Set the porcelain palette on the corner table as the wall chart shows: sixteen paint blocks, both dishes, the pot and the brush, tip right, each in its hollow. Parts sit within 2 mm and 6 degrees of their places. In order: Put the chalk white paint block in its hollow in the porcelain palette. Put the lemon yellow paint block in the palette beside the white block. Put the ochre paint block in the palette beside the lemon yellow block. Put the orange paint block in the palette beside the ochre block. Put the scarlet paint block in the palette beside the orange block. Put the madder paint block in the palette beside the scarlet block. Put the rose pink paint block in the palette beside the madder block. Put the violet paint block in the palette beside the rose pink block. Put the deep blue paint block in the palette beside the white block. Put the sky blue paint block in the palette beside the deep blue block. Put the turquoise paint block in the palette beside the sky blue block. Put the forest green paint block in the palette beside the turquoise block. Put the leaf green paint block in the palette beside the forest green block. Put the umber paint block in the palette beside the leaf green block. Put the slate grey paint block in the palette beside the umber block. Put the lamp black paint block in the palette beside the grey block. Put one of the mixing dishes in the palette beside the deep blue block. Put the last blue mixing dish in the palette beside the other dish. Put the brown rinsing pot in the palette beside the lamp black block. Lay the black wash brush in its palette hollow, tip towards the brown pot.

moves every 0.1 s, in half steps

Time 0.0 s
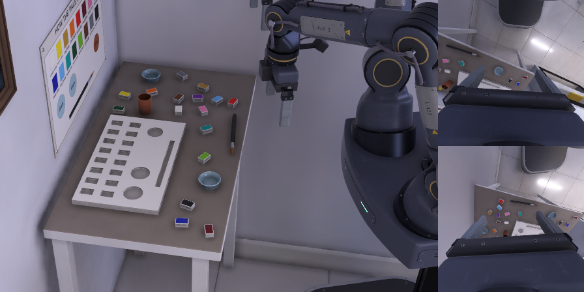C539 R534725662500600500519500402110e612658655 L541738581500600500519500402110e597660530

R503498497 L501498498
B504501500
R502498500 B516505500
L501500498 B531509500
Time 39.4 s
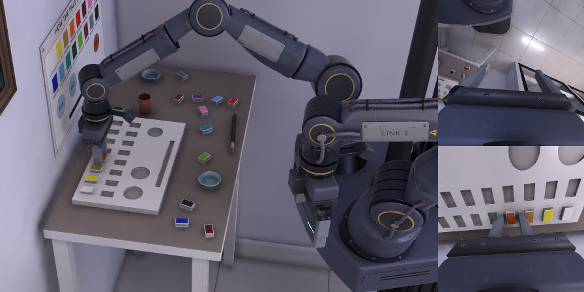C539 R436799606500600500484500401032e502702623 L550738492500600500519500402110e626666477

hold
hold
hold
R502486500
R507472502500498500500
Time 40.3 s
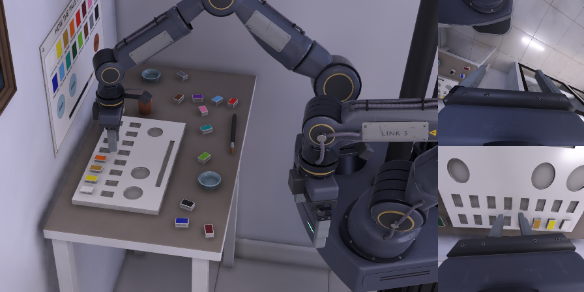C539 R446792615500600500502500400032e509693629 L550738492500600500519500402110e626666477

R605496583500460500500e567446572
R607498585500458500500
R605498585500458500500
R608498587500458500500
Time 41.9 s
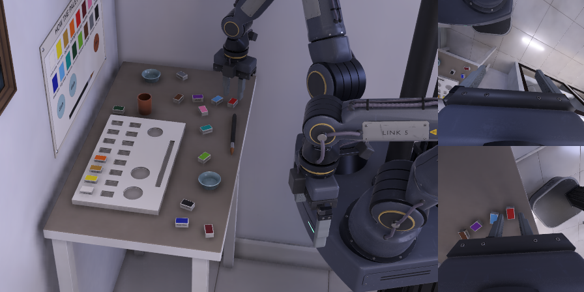C539 R521796675500600500589500455032e559671658 L550738492500600500519500402110e626666478

hold
R500502498
hold
hold
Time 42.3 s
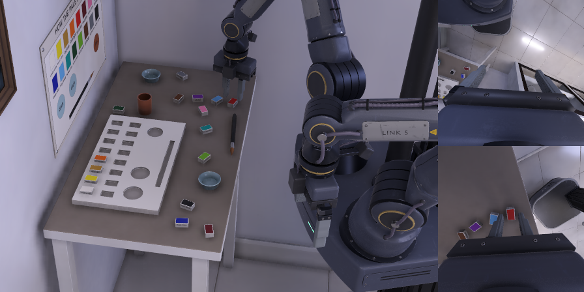C539 R521796675500600500589500455032e559671659 L550738492500600500519500402110e626666478

R502514500
R501526498
R501526498
R502516500500500500468
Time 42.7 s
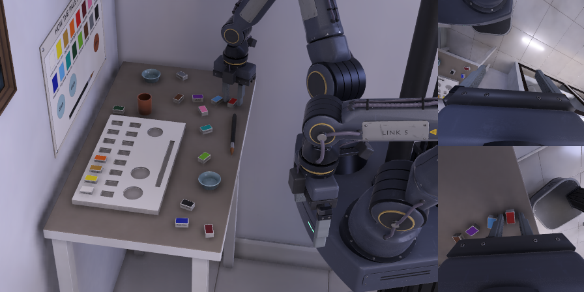C539 R521801675500600500589500455032e557674661 L550738492500600500519500402110e626666478

hold
hold
hold
hold
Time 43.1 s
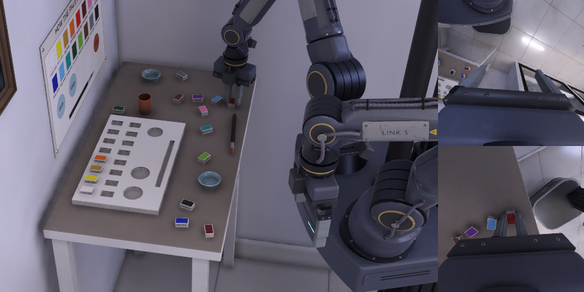C539 R521801675500600500589500455018e556674661 L550738492500600500519500402110e626666478

hold
R500496500
R500486500
R497474497
R480462484500510500500
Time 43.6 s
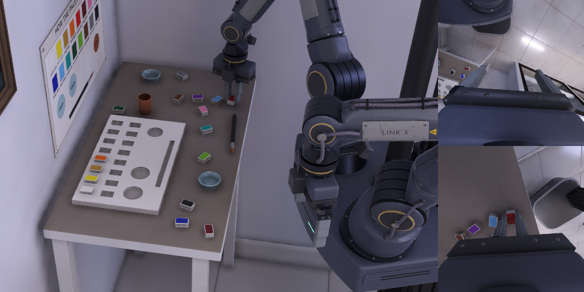C539 R520798675500600500589500455018e557673660 L550738492500600500519500402110e626666478

R457456467500522500500
R430460449500534500500
R410472436500540500500
R398484428500542500500e449514494
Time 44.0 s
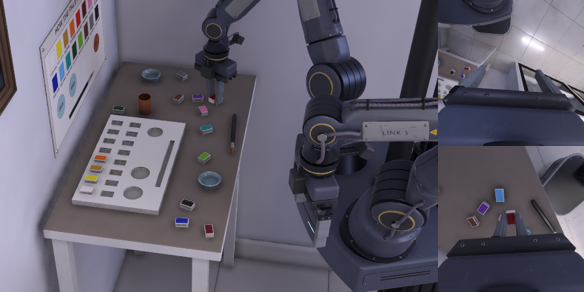C539 R505791664500600500575500434018e554671655 L550738492500600500519500402110e626666478

R397494426500542500500
R400498428500542500500
R400498428500542500500
R400498428500542502500
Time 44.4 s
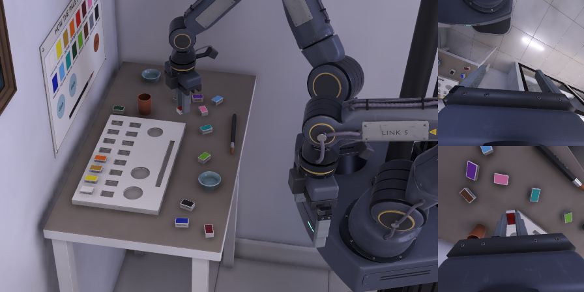C539 R483791649501600500553500415018e540676653 L550738492500600500519500402110e626666478

R398498428500542502500
R400498430503540503500
R400498428508540506500
R400498428510542508500
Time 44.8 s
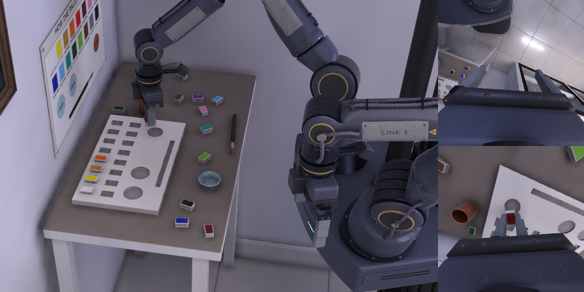C539 R462791635499600504526504404018e525682644 L550738492500600500519500402110e626666478

R397498426510542508500
R398502428508542508500
R405508433509540510500
R425514446509536510500
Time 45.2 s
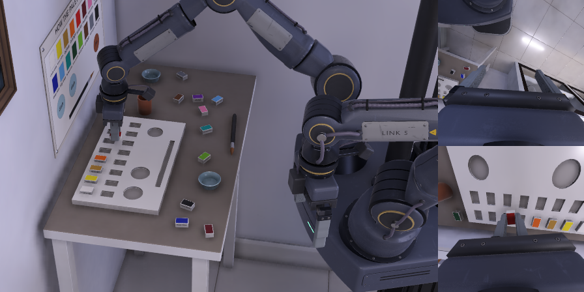C539 R442792620496599511496511401018e511691629 L550738492500600500519500402110e626666477

R450516463509530510500
R475514483508518506500e482524476
R493512496505508505500e492512492
hold
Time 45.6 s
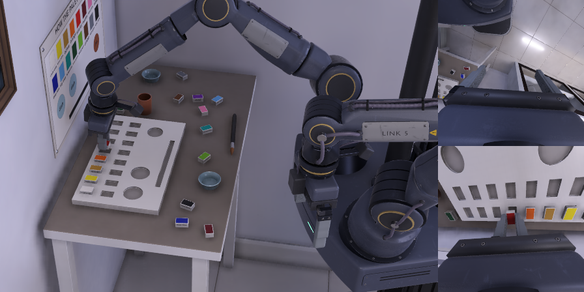C539 R437795617493598516484515402018e506696622 L550738492500600500519500402110e626666477

hold
hold
R502506500500500500504
R502514500
R505514497498500500500
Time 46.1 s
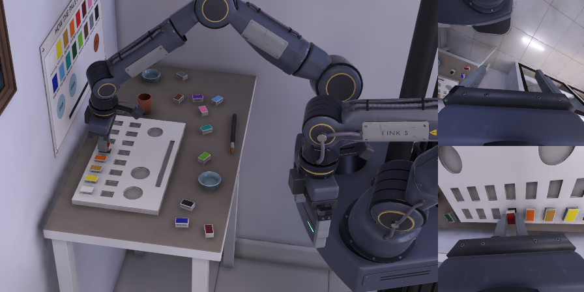C539 R437797617493598516484515402018e505697622 L550738492500600500519500402110e626666477

R507506494496500499500
R505502495488500495500
R501502498481500490500
R502504501477500491500
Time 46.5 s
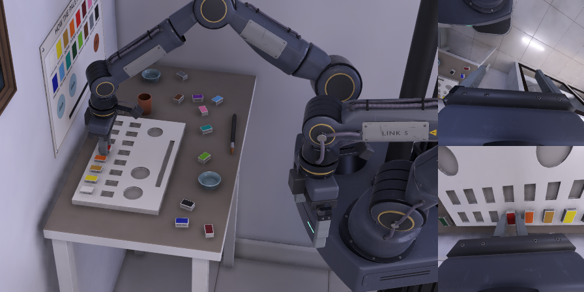C539 R437798616496600509484508402018e505699625 L550738492500600500519500402110e626666477

R500506502480500493514
hold
hold
hold
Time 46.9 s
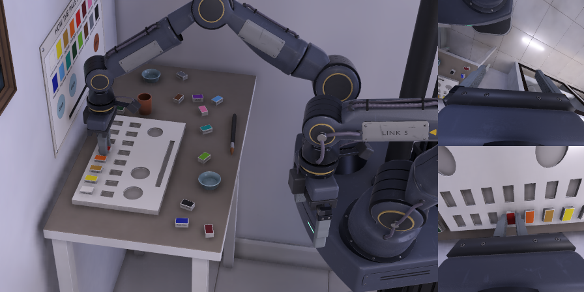C539 R437799616500600500485500401024e504701629 L550738492500600500519500402110e626666477

R502498501500500500500
hold
hold
hold
R502486500
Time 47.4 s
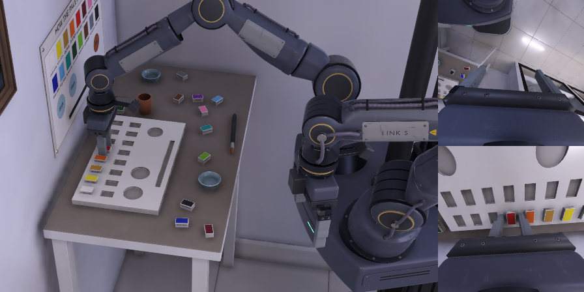C539 R437799616500600500485500401032e504701629 L550738492500600500519500402110e626666477

R503474497500502500500
R518466483500512500500
R536466464500524500500
R557474441500534500500
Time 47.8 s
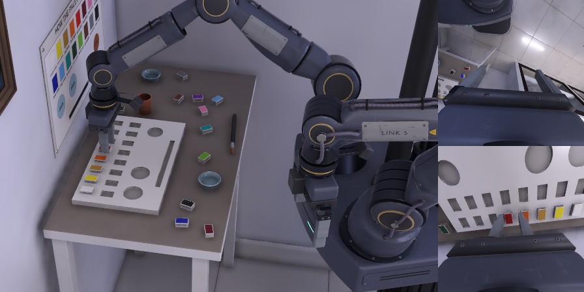C539 R440793613500600500477500403032e507696628 L550738492500600500519500402110e626666477

R574488426500538500500
R585496417500542500500
R585498417500542500500
R584498415500542500500
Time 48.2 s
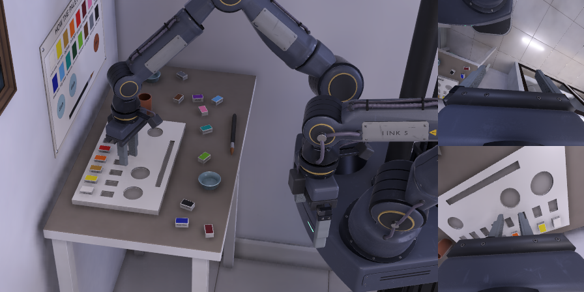C539 R456792597500600500450500413032e513684620 L550738492500600500519500402110e626666477

R584498415500542498500
R584498415500542498500
R583498418500542500500
R585498417500542500500
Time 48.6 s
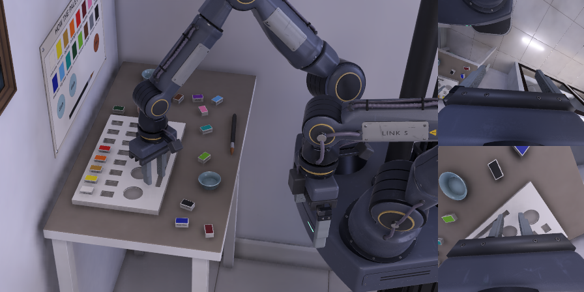C539 R473792579500600500426500432032e520677608 L550738492500600500519500402110e626666478

R585498417498542500500e530478445
R586500415500542500500
R584500415500542500500
R582502416500542498500
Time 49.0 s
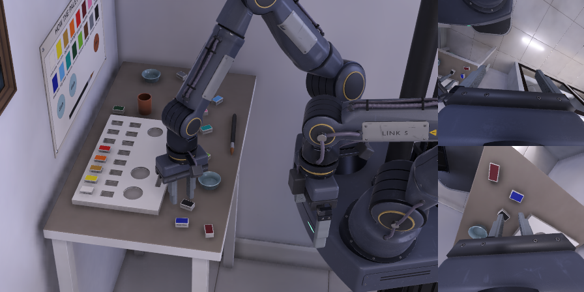C539 R491792561500600500410500457032e527672595 L550738492500600500519500402110e626666478

R581506420498542499500
R563514439498536500500
R544518460500530500500
R524516480500520500500
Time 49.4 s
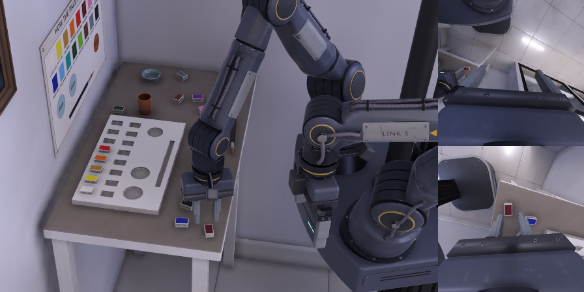C539 R504795548500600500402500482032e533672582 L550738492500600500519500402110e626665478

R508512492500510500500
hold
hold
hold
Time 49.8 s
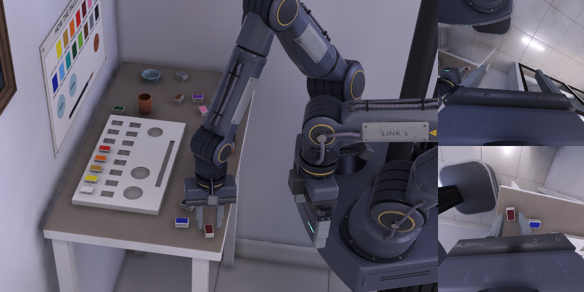C539 R505796547500600500401500486032e533673580 L550738492500600500519500402110e626665478

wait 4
R503500503
hold
hold
R500498502
R500506502
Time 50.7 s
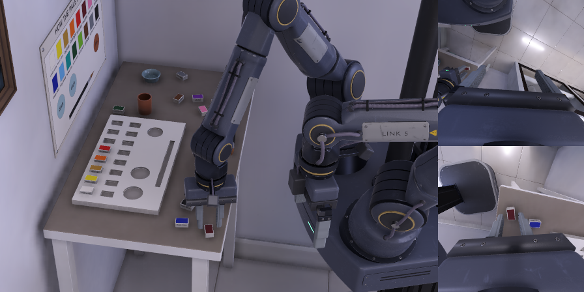C539 R505796547500600500401500486032e533673580 L550738492500600500519500402110e626666478

R500520502
R500526502
R500520500
R502510501498500500468
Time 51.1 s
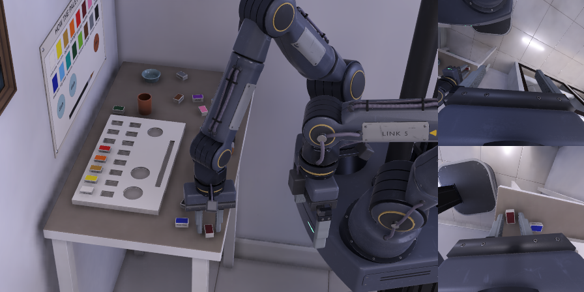C539 R504801547500600500401500486032e531675578 L550738492500600500519500402110e626666478

R502504501
hold
hold
hold
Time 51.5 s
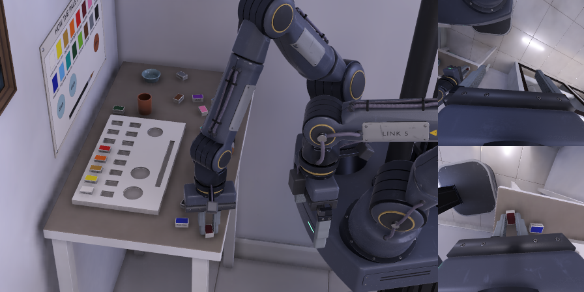C539 R504801547500600500401500486018e531675578 L550738492500600500519500402110e626666478

hold
R502492501
R502480501
R493466514500494500500
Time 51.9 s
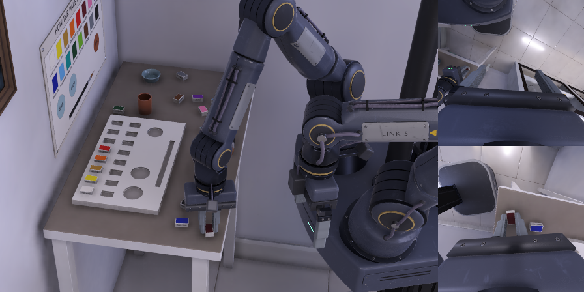C539 R505800547500600500401500486018e532674579 L550738492500600500519500402110e626666478

R475456533500482500500
R455458559500472500500
R437468579500464500500e473492583
R424478593500460500500e466502589
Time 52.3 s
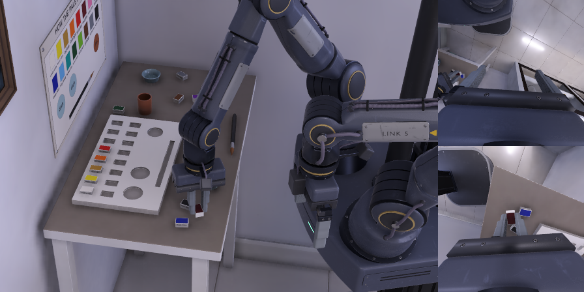C539 R496792557500600500405500469018e530671591 L550738492500600500519500402110e626665478

R420488600500458500500e465512585
R422496600500458500500e467518574
R420498600500458502500e468520572
R419500598500458502500
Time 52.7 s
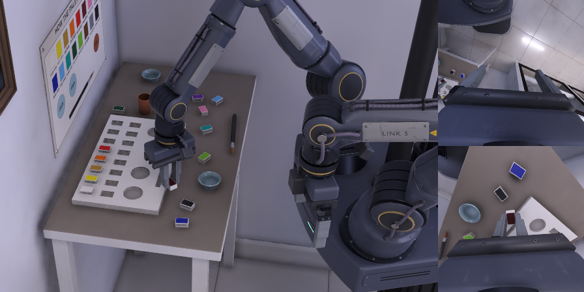C539 R479790578500600499419500442018e523674608 L550738492500600500519500402110e626666477

R421500598500458500500
R420500600504458501500
R423498595507458502500
R423498595509458504500
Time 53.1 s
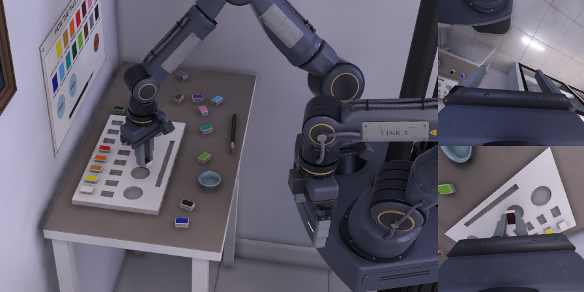C539 R463791598500600502439501421018e517680619 L550738492500600500519500402110e626666477

R419498598511458503500
R421502598513458503500
R421504596513458503500
R432510583513460503500
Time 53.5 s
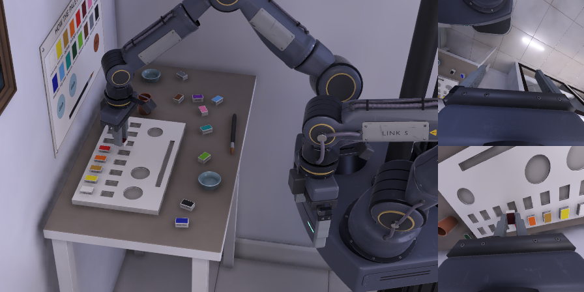C539 R446791618497600509466507406018e511689626 L550738492500600500519500402110e626666477

R451516561513466503500
R472518536511476501500
R489514515509486502500
R499508504504494501500
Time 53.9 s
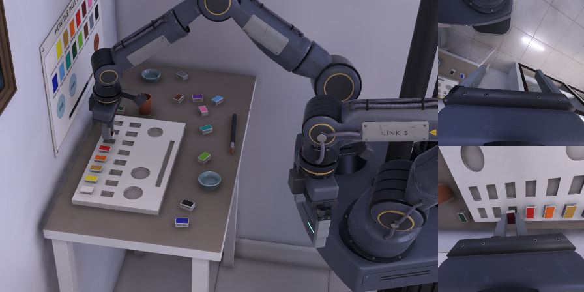C539 R438795627494599516483514402018e508695627 L550738492500600500519500402110e626666477

hold
hold
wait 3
R503498497
hold
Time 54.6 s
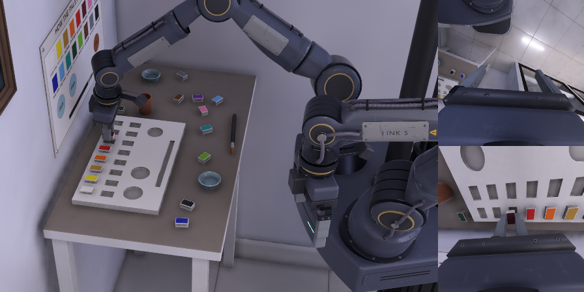C539 R438795627493598516484515402018e507695627 L550738492500600500519500402110e626666477

R501498498
hold
hold
R502506500500500500504
R502514500
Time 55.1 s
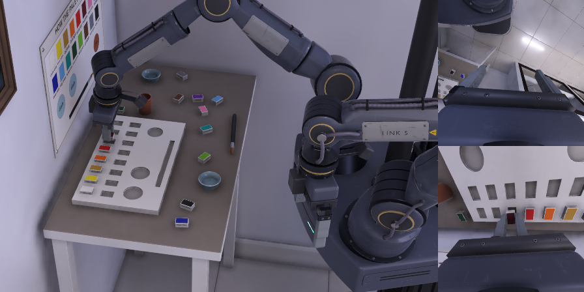C539 R438795626493598516484515402018e507695627 L550738492500600500519500402110e626666477

R503514497
R505506495496500501500
R505502495489500497500
R504502499480500493500
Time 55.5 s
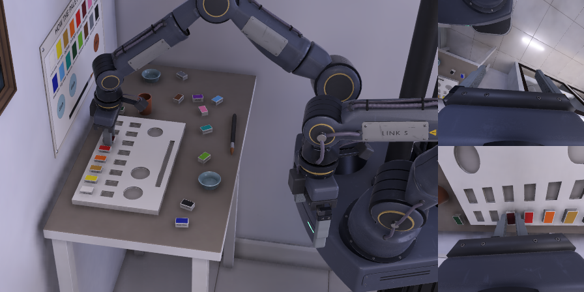C539 R439798626494599513484512402018e507696628 L550738492500600500519500402110e626666477

R502504500477500491500
R500506502482500492514
R500504502488500495500
hold
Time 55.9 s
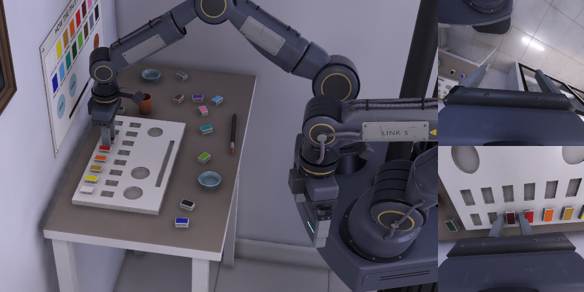C539 R439799626500600500484500401032e506701634 L550738492500600500519500402110e626666478

R502498500500500500500
hold
hold
R502486501
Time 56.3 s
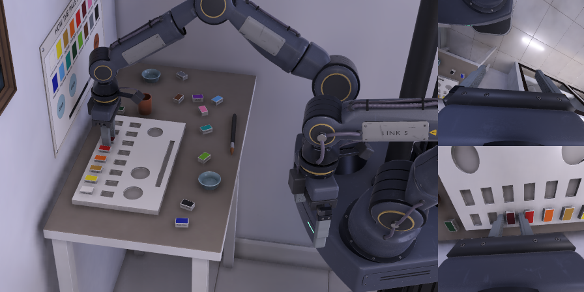C539 R439799626500600500484500401032e506701634 L550738492500600500519500402110e626666477

R505474503500502500500
R521464511500512500500
R543466524500526500500e534458520
R569476545500536500500
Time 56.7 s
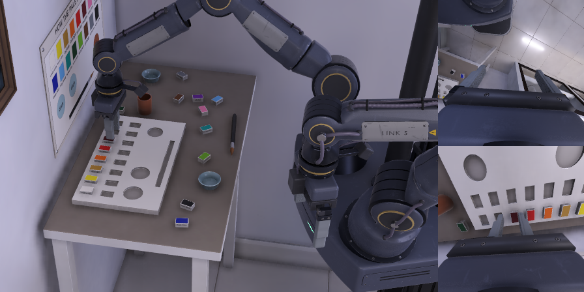C539 R443793628500600500476500403032e510695636 L550738492500600500519500402110e626666477

R591488558500542500500
R600496564500546500500
R604498563500546500500
R602498563500546498500
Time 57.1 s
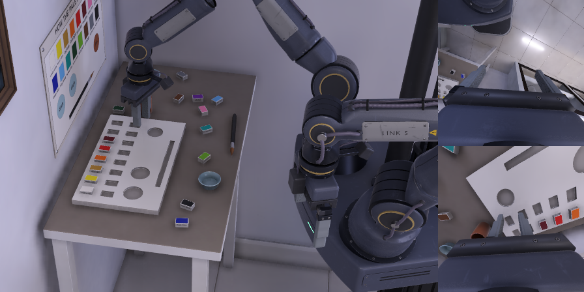C539 R462792641499600500447500415032e522683642 L550738492500600500519500402110e626666477

R603498565500546498500
R602498563500546500500
R604500563500546500500
R602502563500546500500
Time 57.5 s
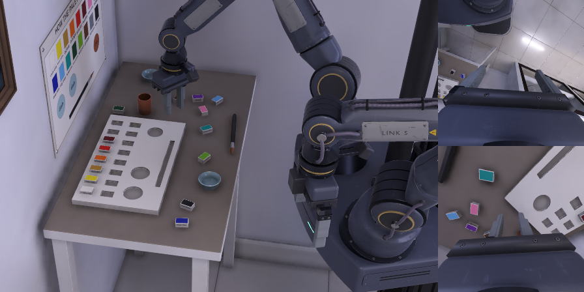C539 R483792654499600500422500437032e534675645 L550738492500600500519500402110e626666478

R598506562500544498500
R578512549500540498500
R556518534500534500500
R529518516500522500500
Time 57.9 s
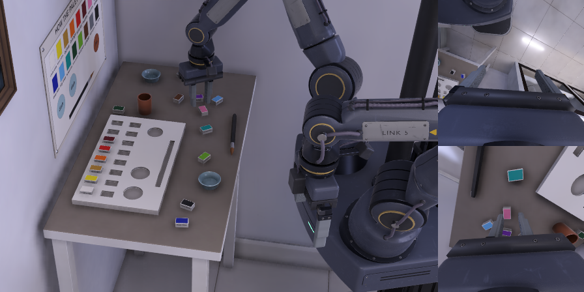C539 R499795664500600500408500462032e541672648 L550738492500600500519500402110e626666478

R512512505
R502506500
R500502500502500500500
hold
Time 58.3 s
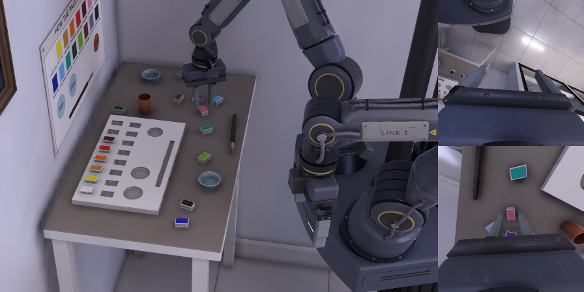C539 R500797665500600500406500466032e540673648 L550738492500600500519500402110e626666478

R502498500500500500500
hold
hold
R501512498
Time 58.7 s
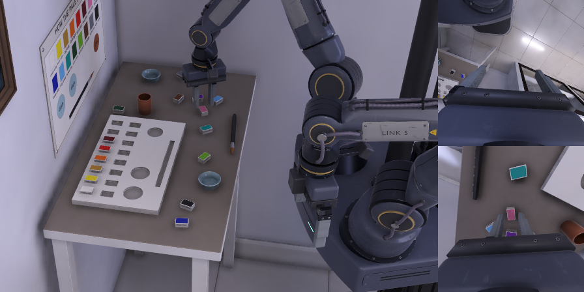C539 R500796665500600500406500466032e540673648 L550738492500600500519500402110e626666478

R500524498
R502526500
R502516500500500500468
R502506500
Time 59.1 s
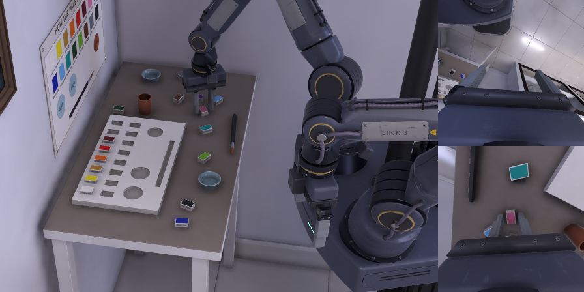C539 R500801665500600500406500466032e537675649 L550738492500600500519500402110e626666478

hold
hold
hold
hold
R502496500
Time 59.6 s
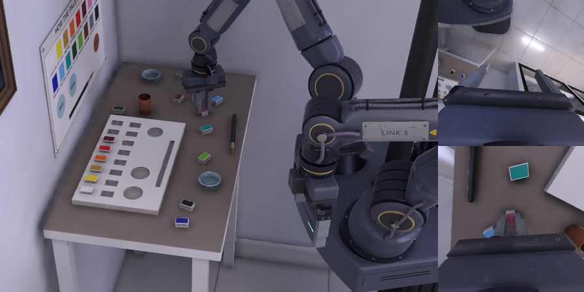C539 R500801665500600500406500466018e537676649 L550738492500600500519500402110e626666478

R502486500
R497474497500498500500
R476462487500486500500
R451456477500470500500e507490494
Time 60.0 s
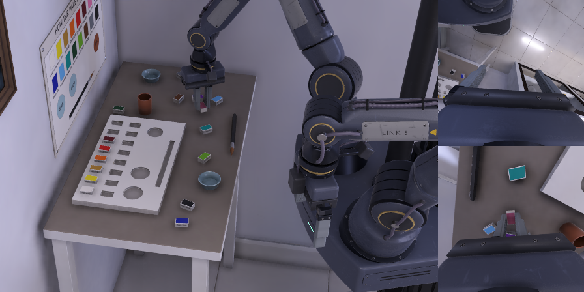C539 R498797664500600500407500463018e539673648 L550738492500600500519500402110e626666478

R421460462500456500500
R397472451500450500500
R385486444504448501500
R385494444509446504500
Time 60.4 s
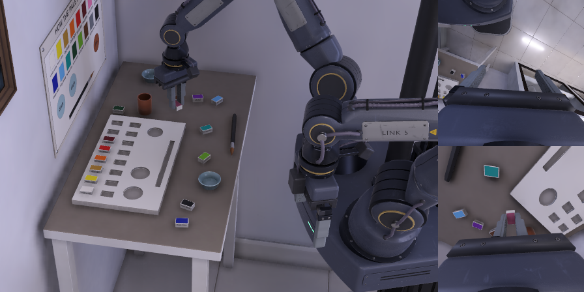C539 R478791655500600501425501434018e533676646 L550738492500600500519500402110e626666478

R382496440512444505500
R383498442511446503500
R383502444513448501500
R388508447513448501500
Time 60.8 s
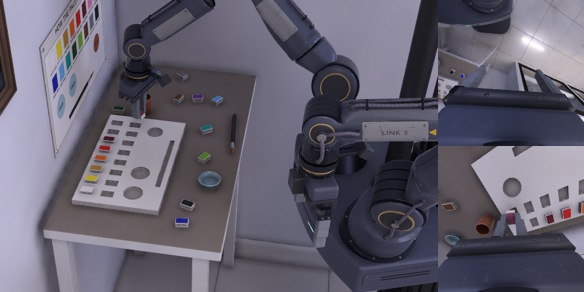C539 R454791643497600508456506411018e518686639 L550738492500600500519500402110e626666478

R413514456513452501500
R443516471513460501500
R472514486509474502500
R491512496505488503500
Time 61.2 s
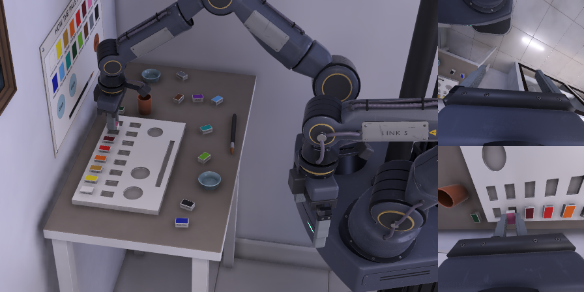C539 R440794636494599515483514403018e510694633 L550738492500600500519500402110e626666477

hold
hold
hold
R504506501500500500504
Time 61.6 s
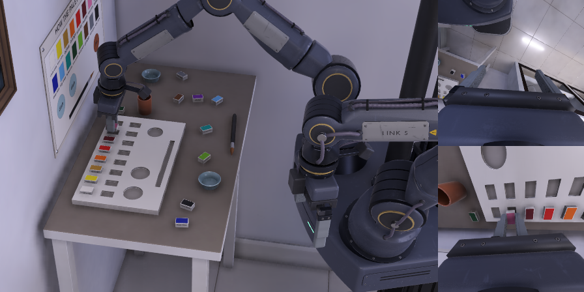C539 R440795636493598516484514402018e509694633 L550738492500600500519500402110e626666477

R504514501
R506514499
R507506494498500499500
R505502495488500495500
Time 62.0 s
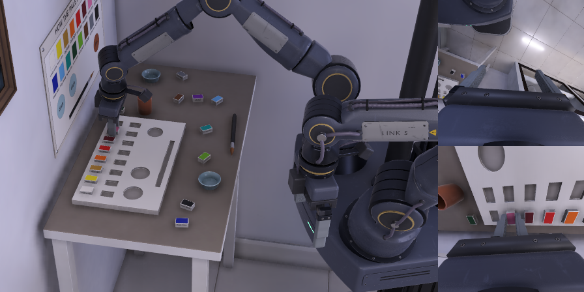C539 R440798636493599515484514402018e509695633 L550738492500600500519500402110e626666477

R503502497480500493500
R502506500477500491500
R502506501482500492514
R502504501488500495500
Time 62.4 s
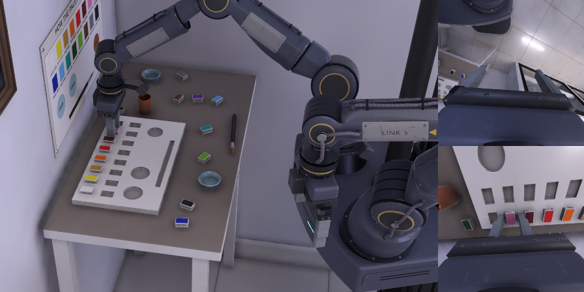C539 R441799636500600501485501401032e508700638 L550738492500600500519500402110e626666477

hold
R500498500
hold
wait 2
R502486500
